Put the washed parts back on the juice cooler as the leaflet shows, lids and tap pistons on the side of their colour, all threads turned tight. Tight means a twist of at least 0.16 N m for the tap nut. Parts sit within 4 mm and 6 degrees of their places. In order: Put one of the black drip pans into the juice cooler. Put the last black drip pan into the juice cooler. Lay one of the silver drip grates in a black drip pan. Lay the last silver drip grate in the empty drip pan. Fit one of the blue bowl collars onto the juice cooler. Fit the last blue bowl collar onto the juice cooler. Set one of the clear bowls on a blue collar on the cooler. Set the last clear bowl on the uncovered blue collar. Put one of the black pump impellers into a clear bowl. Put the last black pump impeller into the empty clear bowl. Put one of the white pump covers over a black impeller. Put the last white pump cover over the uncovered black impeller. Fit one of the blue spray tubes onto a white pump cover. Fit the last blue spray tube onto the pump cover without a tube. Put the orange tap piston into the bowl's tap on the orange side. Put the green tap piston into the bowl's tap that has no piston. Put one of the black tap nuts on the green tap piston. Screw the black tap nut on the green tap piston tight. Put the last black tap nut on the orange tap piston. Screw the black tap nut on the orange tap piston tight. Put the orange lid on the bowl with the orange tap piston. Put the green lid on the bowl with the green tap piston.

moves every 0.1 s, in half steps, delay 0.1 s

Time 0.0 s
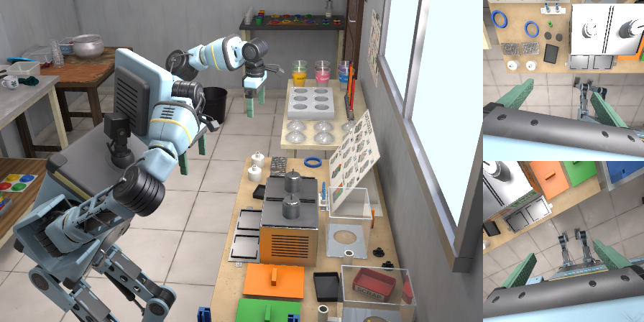C529 R458676554501600501464501407110e433658491 L507675643500600501465501406110e440643675

hold
R500496500 L500496500
R499484502e496482500 L499484502e505496509
R497470501e493468501 L497470501e509488515
R497458501e490458502 L497460501e507476510
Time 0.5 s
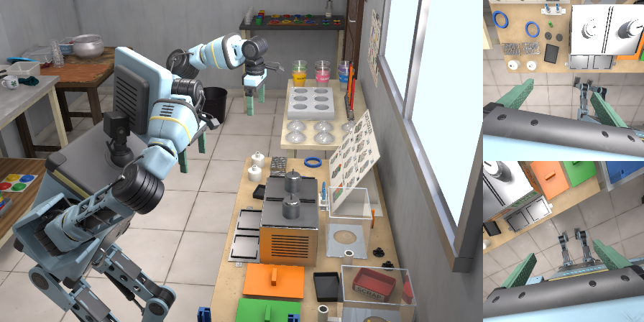C529 R458673554501600501464501407110e432657491 L506672643501600501465501406110e441642676

R500452500e490456507 L500450500e505468502
R500448500499500497500e490452507 L500446500500500500500e504464500
R500452500e491454505 L500452500e502464501
R498456499e492458503 L499458502e499464502
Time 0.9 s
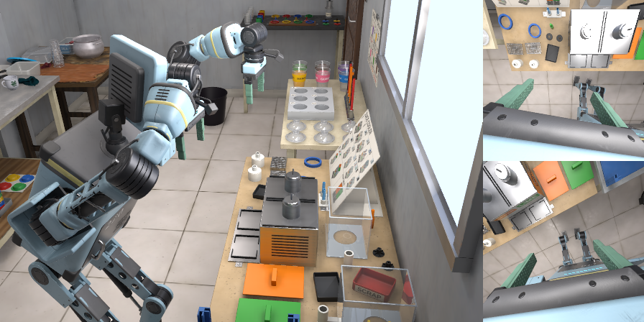C529 R458662554502600501464501407110e430647492 L506661643501600500465501406110e442635677

R500460500e494460504 L500460500499500497500e499464502
R500464500e495462502 L500462500e498464504
R500460500e494460504 L498460499500500500500e500462500
R500460500e492458503 L498460499e500462500
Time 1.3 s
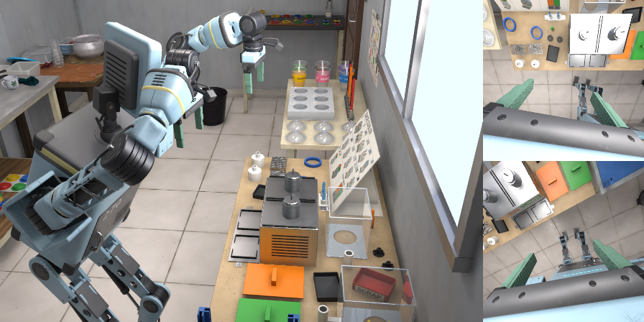C529 R458653554502600501465501407110e429638493 L506652644502600500465501406110e442627677

R500462500e492460503 L500462500e500462500
R500462500e495462502 L502464501e500462500
R500464500e495462502 L503464499e502460501
R503472499e494464499 L503472499e503462503
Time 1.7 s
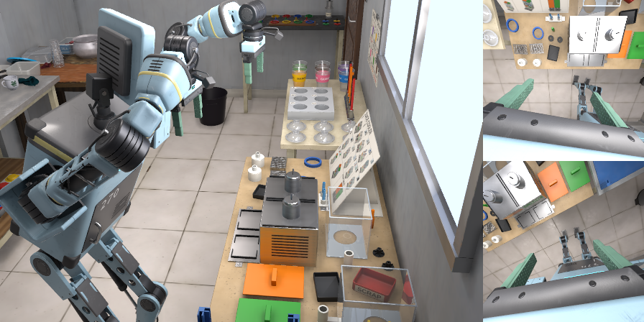C529 R457643554502600501464501407110e427626494 L506642644502600500465501406110e442616677

R505486498501500503500e497476497 L503486499501500503500e505472504
R505498498 L503500499e506490501
R503502499 L504504500
hold
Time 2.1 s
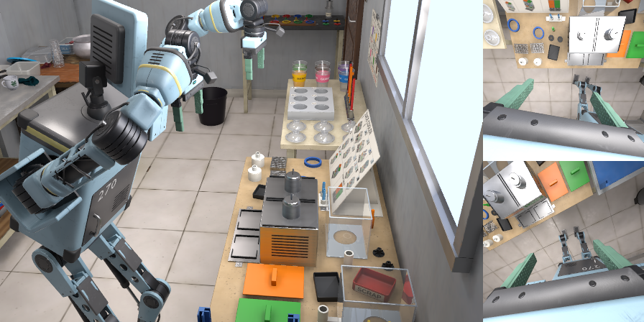C529 R459642554500600501464501407110e426623493 L507641643500600501465501406110e443613678

hold
hold
L498498499 B501501501
B506505506
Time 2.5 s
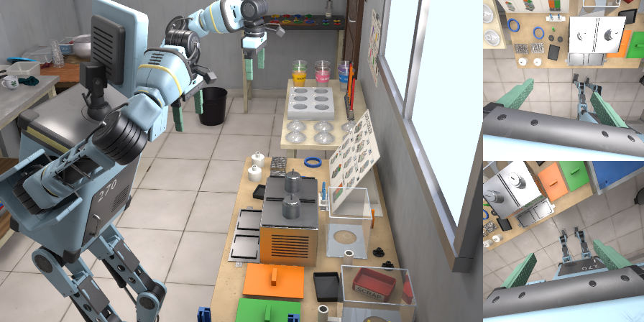C529 R458642554501600501464501407110e426624494 L507640643500600501465501406110e443613678

B515513515
B524521525
B530527532
B535531536
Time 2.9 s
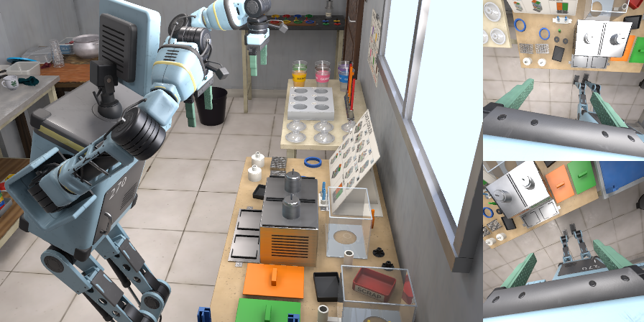C529 R468641562501600501470502405110e437624499 L511640654501600501470501405110e446613683

B537532538
B536532538
B532529535
B527524529
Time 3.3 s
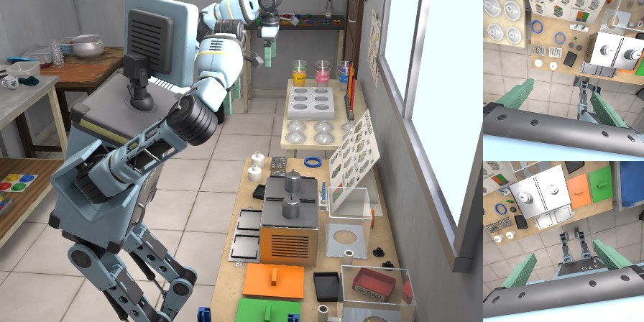C529 R490642582500600501481501402110e465624515 L522641678500600501481501402110e453613700

B520518522
B512510513
hold
hold
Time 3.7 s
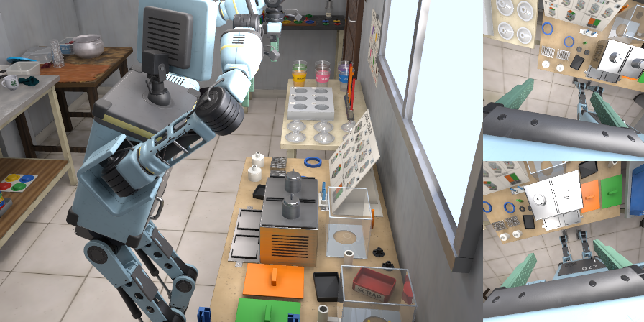C529 R499642594500600501487501401110e481624527 L526641692500600500487500401110e456613710

hold
hold
hold
hold
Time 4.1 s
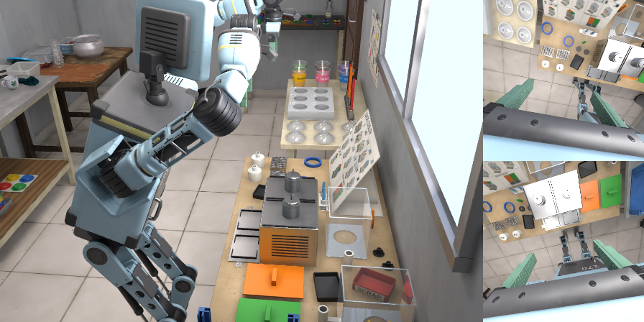C529 R498641592501600501486501401110e481624526 L525640690500600501487501401110e456613709

hold
hold
R504522486500492500500e497500477
R510546472500482500460e495500452
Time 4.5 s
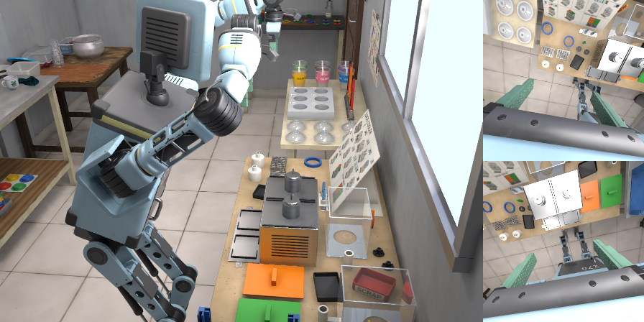C529 R498642592501600501487501401110e481624526 L525640690500600501487501401110e456613709

R518564455500476500460e495506437
R519576447500470500460e495512432
R520586445500468500460e499526432
R522584446500466500460e505538439
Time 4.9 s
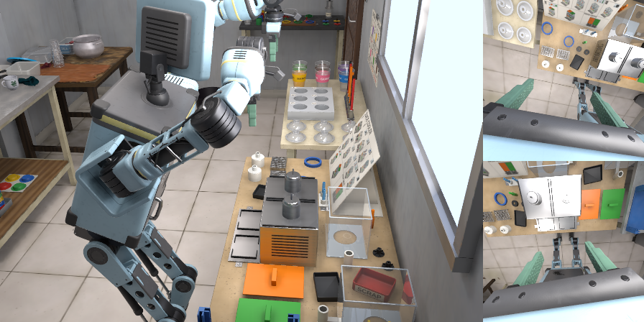C529 R502658582501600501508501400073e480625514 L525640690500600501487501401110e456613710

R523584447500466500460
R525584448500466500460
R527584449499466502469
R528584451500468500500
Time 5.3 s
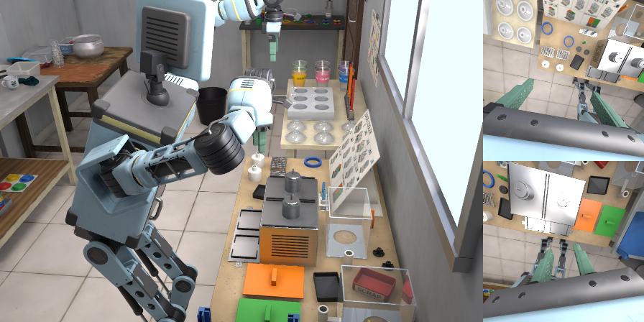C529 R508676571501600501533501406031e482636501 L525640690500600501487501401110e456613709

R528584451500468500500
R528584451500466500500e497552462
R532584453500466500500e494546464
R534584454500466500500 L500500500
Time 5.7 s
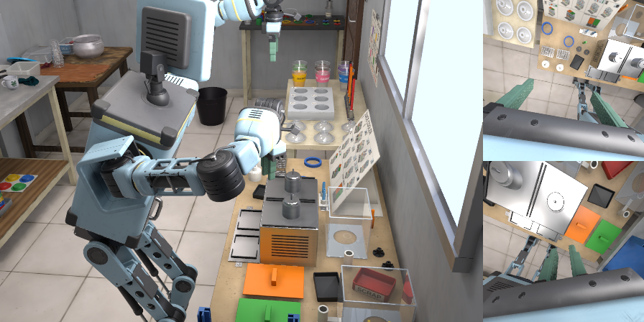C529 R515695560500600501556501417022e483649491 L525640690500600501487501401110e456613709

R535584454500466500500
R535584454498464499500
R537584455499464497500
R538584458501466498500
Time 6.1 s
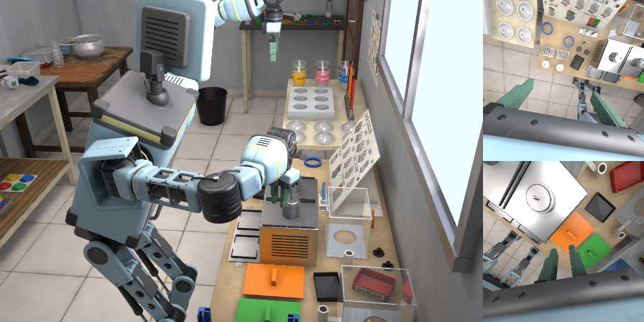C529 R523714550500600500576500435022e482661485 L525640690500600501487501401110e456613710

R538584458500466500500
R540584459500466500500
R541584461501466498500
R543584462501466498500
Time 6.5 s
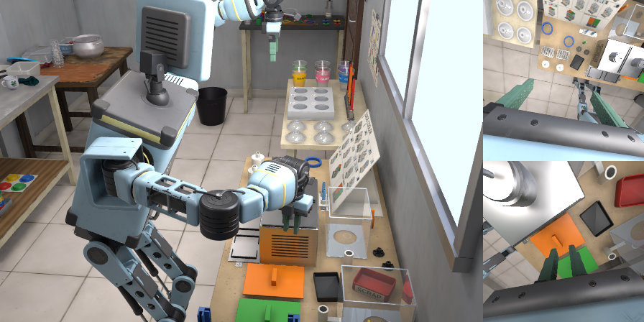C529 R532733541500600501590500457022e481671483 L525640690500600501487501401110e456613710

R545584463499466497500
R544584465498466499500
R545582467500468500500
R545580467501468498500e512534527
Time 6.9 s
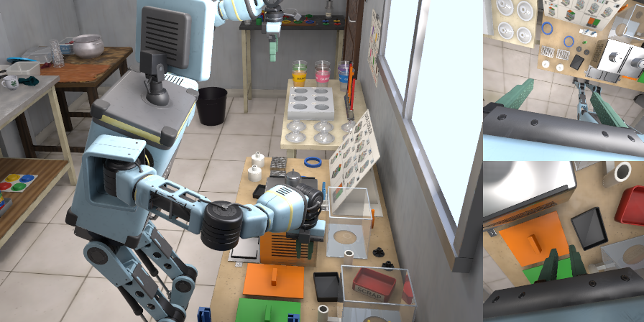C529 R542751533500600500598500481022e482681485 L525640690500600501487501401110e456613710

R538568473499472497500
R530550482499480497500
R517526490501490498500
hold
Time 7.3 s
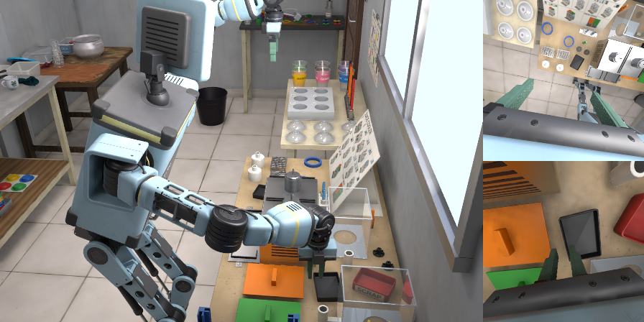C529 R549765528501600501600499499022e484689492 L525640690500600501487501401110e456613709

hold
hold
R500522504
R503544508499500502500
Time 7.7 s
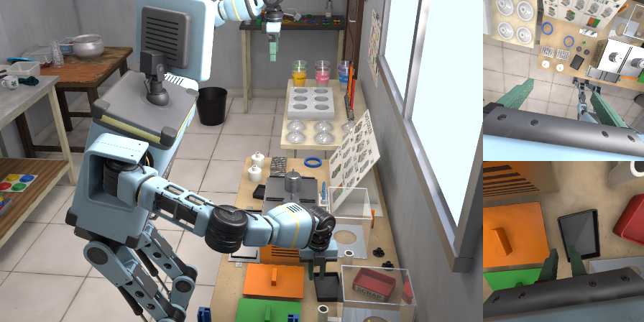C529 R550765528501600501600499499022e484689492 L525640690500600501487501401110e456613709

R501548507
R502534501
R500522500
R500512500
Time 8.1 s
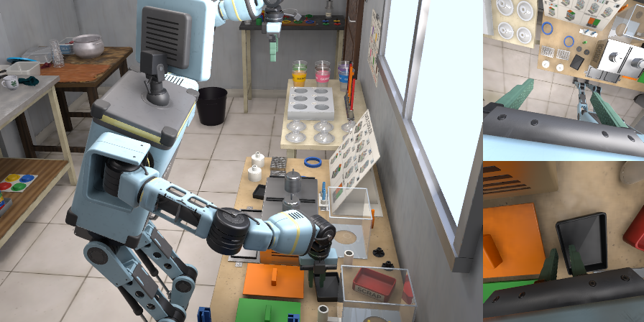C529 R550775529500600501600500499022e485694496 L525640690500600501487501401110e456613709

hold
hold
R500500500500500500478
hold
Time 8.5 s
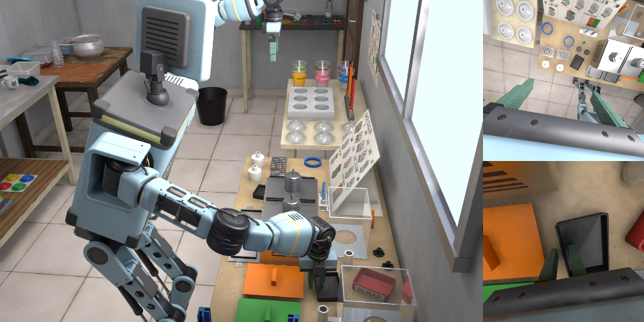C529 R550776529500600501600500499022e485695497 L525640690500600501487501401110e456613709

hold
hold
R500496500
R498476499
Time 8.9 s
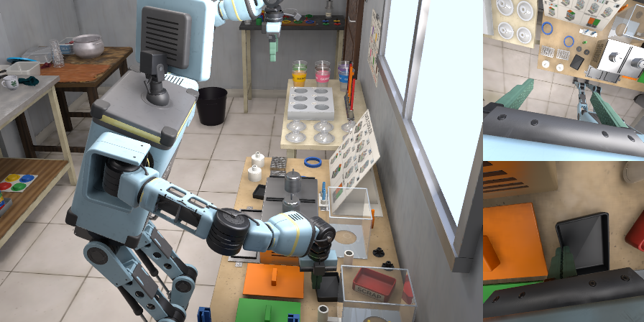C529 R550776529500600501600500499002e485695497 L525640690500600501487501401110e456613709

R494450499
R471432500e488456453
R448424503500502500500e478450440
R437418503e472452440
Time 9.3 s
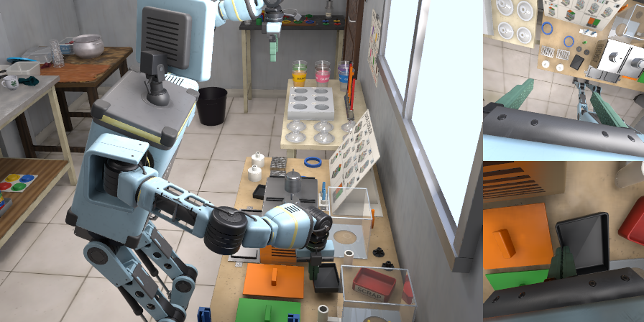C529 R546764529501600500600499499002e483689491 L525641690500600501487501401110e456613709

R437416505500502500500e471454446
R435418508501504503500
R435416513
R435418517499502502500
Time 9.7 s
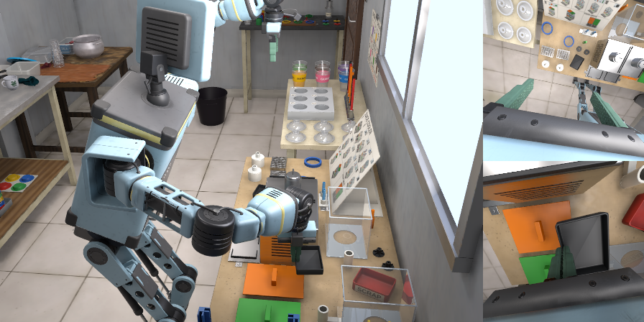C529 R532746530501600500600499497002e477679478 L525640690500600501487501401110e456613709

R432424520499502502500
R423444531501504503500e481470479
R414464541e488478488
R413480553499504502500e500490500
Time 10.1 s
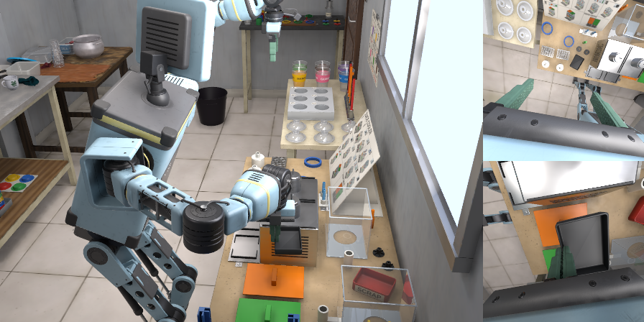C529 R515732536501600500600499495002e472672472 L525640690500600501487501401110e456613709

R417488564500506500500e513496515
R426492574e528498530
R435492583501504503500e541496546
R443492589501504503500
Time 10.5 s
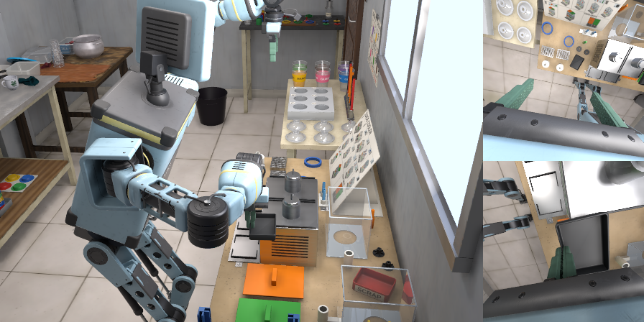C529 R498729550501600500600499492002e474670475 L525641690500600501487501401110e456613709

R452492593500504500500
R458504595500504500500
R468516593500504500500
R477538577
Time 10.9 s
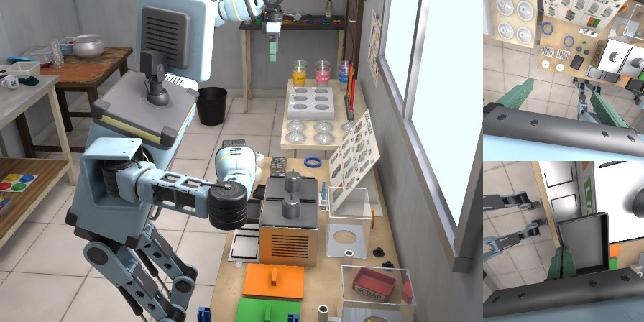C529 R487729571500600500599500488002e486670491 L525640690500600501487501401110e456613709

R486560555e522532558
R494580528e510542533
R499596508e499554513
R500604500e494560504
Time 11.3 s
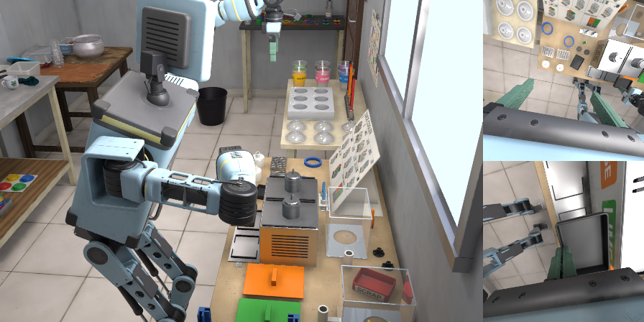C529 R485744581500600500599500488002e491678504 L525640690500600501487501401110e456613709

R501600498
R499586497
R500564500
R500534500
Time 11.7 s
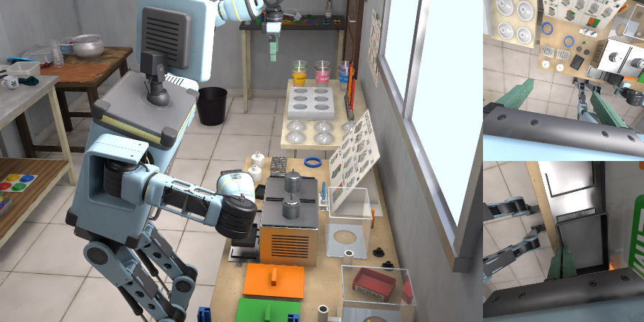C529 R485764581500600500599500488002e490690506 L525640690500600501487501401110e456613709

hold
hold
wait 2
R502512501501502498500
R504524502
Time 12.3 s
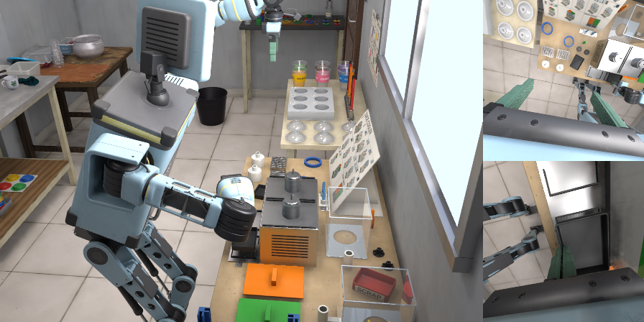C529 R485767581500600500599500487002e489694506 L525640690500600501487501401110e456613709

R502526501
R502522501501500498500
R500520500
R500516500
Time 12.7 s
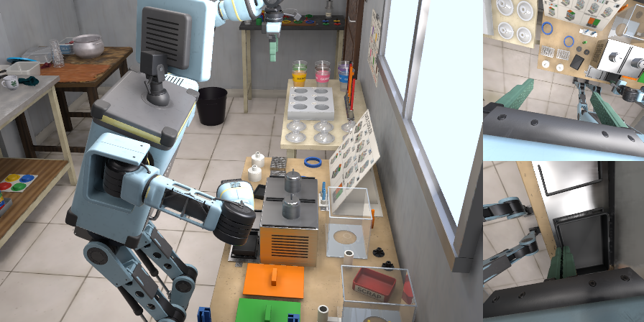C529 R486772581501600501599499487002e488696507 L525640690500600501487501401110e456613709

R500508500
hold
hold
R500500500500500500515
hold
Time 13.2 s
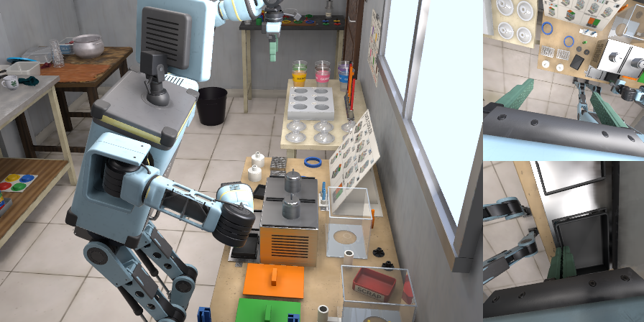C529 R485774581501600501599499487002e488697507 L525640690500600501487501401110e456613709

hold
hold
R500486500
R500460500e507472494
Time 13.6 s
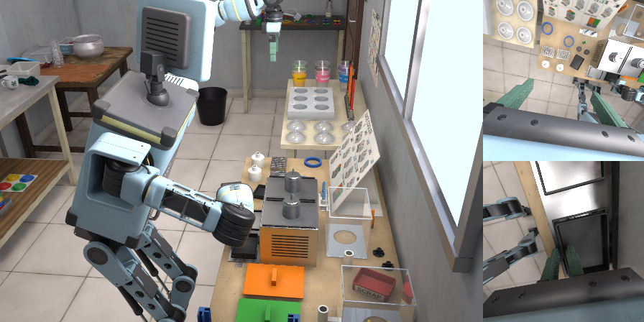C529 R486774581501600501599499487017e488697507 L525640690500600501487501401110e456613709

R499438488500506500500e506460481
R499430469500518500500e498458460
R497426448500532500500
R496424435500540500500
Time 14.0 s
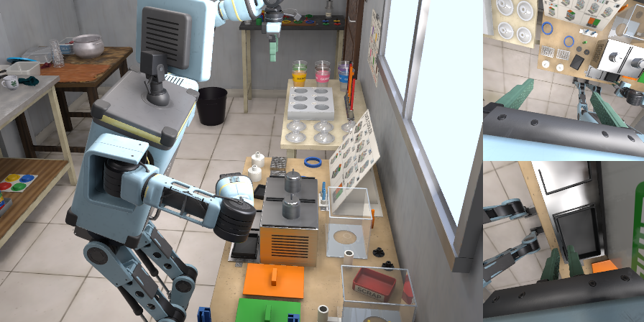C529 R485762578502600501598499481017e489690502 L525641691500600501487501401110e456613709

R495424428499544502500
R494424425499544502500
R494424425499544502500
R494424425500544500500e449448427
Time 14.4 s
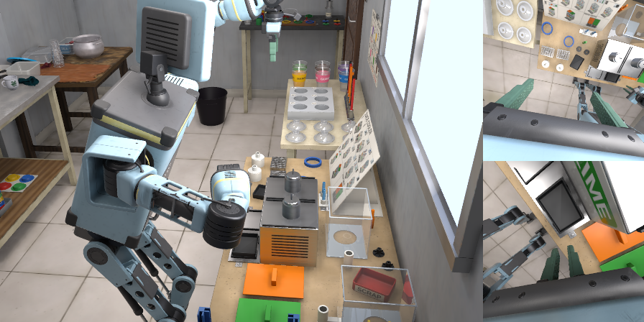C529 R484745562502600501587499450017e482681485 L525640690500600501487501401110e456613709

R496424426500544500500
R495424428499544502500
R495424428499544502500
R495424428499544502500
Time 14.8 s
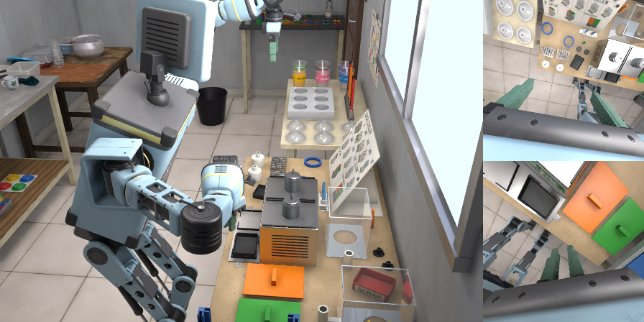C529 R483726544502600501562499422017e465668466 L525640690500600501487501401110e456613709

R494424425499544502500
R494424425500544500500
R496424426498544499500
R495424428497544501500e429472468
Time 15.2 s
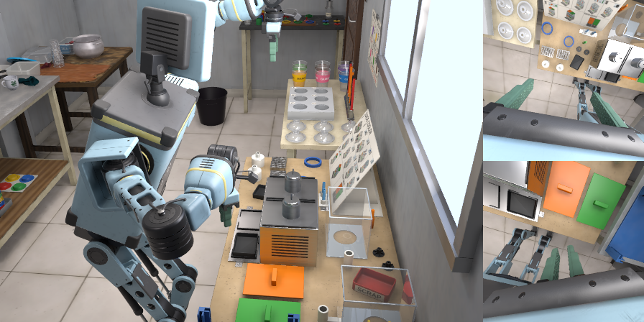C529 R481711529502600501536500407017e452663457 L525640690500600501487501401110e456613709

R495424428499544502500
R496424426499544502500
R495432432499538502500
R496444446500532500500
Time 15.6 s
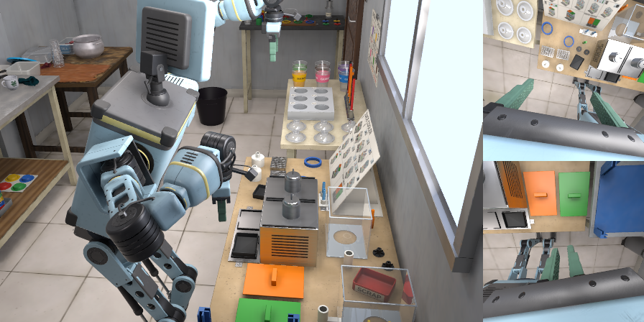C529 R480694513501600500503500400017e437659452 L525640690500600501487501401110e456613709

R498464464498522499500
R500484485
hold
hold
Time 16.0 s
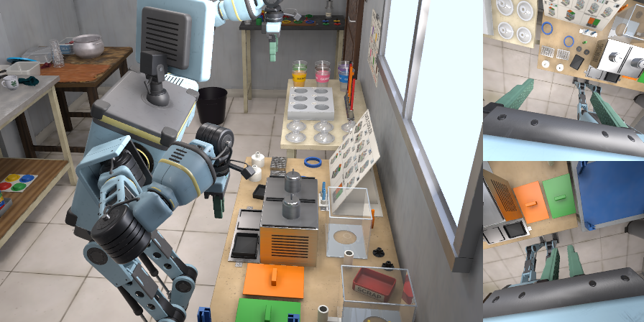C529 R479686504501600500486500401017e431658450 L525640690500600501487501401110e456613709

hold
L495518496500494500460
L491540490500486500460
L489560486500478500460
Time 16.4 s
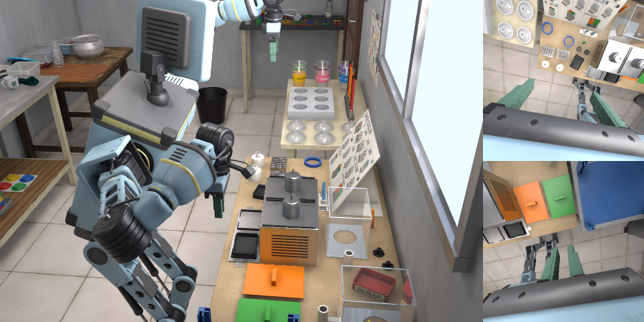C529 R479686504501600499486499401017e431658450 L525642690500600501489501401100e455614710

L486572483500474500460
L485578480500472500460
L487576481500474500465
L487562485498478499500
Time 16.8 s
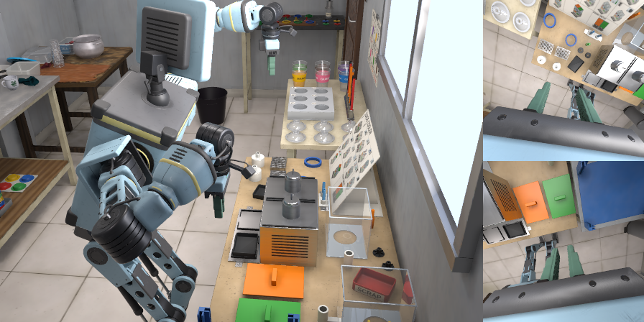C529 R479686504501600499486499401017e431658450 L522657686500600501507501400043e452617715

L491544490498484499500
L496524494500492500500
hold
L500500500
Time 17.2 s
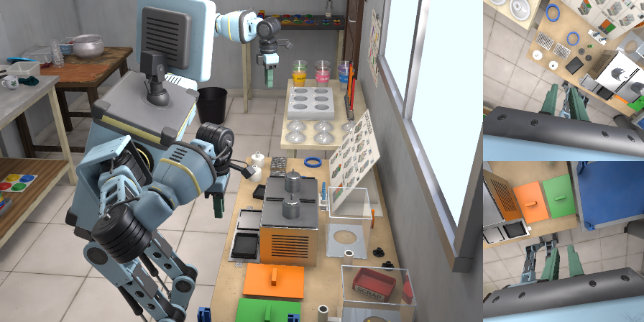C529 R479686504501600499486499401017e431658450 L520667684500600501520501402022e451620718

hold
hold
L499500502500498500500
L499502506500496500500
L498506514500494500500
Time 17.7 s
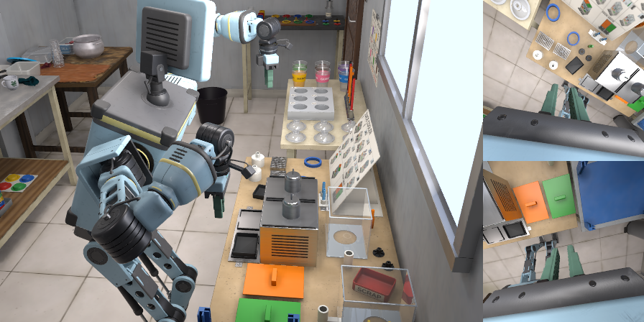C529 R479686504501600499486499401017e431658450 L520668684500600501520501402022e451620718

L495510522500488500500
L492514527500484500500e484508512
L492520534501482498500e481510513
L489524539501480498500e479516517
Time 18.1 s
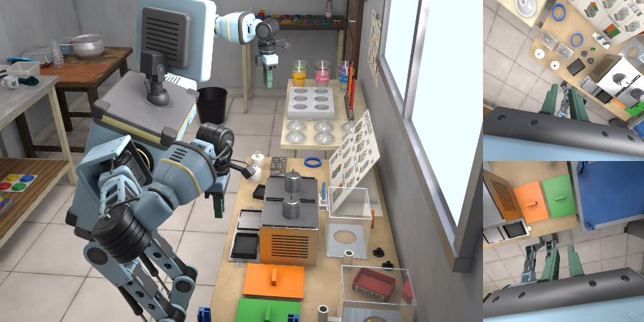C529 R479686504501600499486499401017e431658450 L519670688500600501528501404022e449622720

L488528543500476500500e478520521
L487534544500474500500
L482540545499472502500
L481546542499470502500
